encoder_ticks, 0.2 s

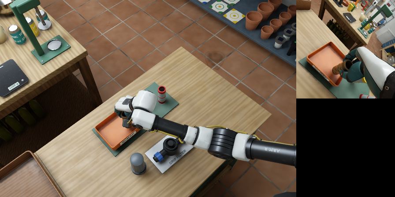R joints 50 22 52 3 -68 19, 640 -488 979, 1 0 -100, 85 -53 0, 29, tips 16 27 124, 21 70 125, 4 71 125, -13 65 121, -28 67 109. Torso joints 403. Base. Camera 472 69 2012, 6 -53 -84, -100 -3 -5
2620,2299,2644,2081,1272,2266,29,16,27,124,21,70,125,4,71,125,-13,65,121,-28,67,109,403,0,0,2048

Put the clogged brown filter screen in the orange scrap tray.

2600,2299,2633,2089,1312,2275,14,19,56,113,21,51,120,4,61,122,-13,65,121,-28,67,109,403,0,0,2048
